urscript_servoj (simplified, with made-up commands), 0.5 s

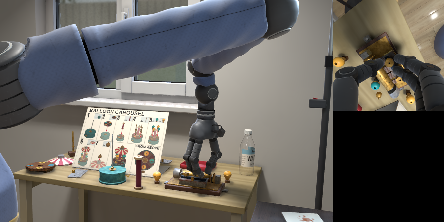R joints 117 48 -126 102 -71 14 -10, 767 -377 75, 0 1 -100, -88 48 0, 22, tips 0 -23 177, 15 21 178, -15 21 178. Torso joints 455. Camera -418 -803 446, 89 43 -14, 43 -90 2
servoj([2.0482, 0.8349, -2.2067, 1.7833, -1.2308, 0.2506, -0.1799])
rq_move(219)
set_thumb([0.000, -0.023, 0.177])
set_index([0.015, 0.021, 0.178])
set_middle([-0.015, 0.021, 0.178])
set_torso([0.455])

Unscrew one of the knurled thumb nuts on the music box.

servoj([1.9970, 0.8638, -2.1187, 1.7841, -1.2887, 0.2174, 0.7532])
set_thumb([0.000, -0.022, 0.177])
set_torso([0.454])
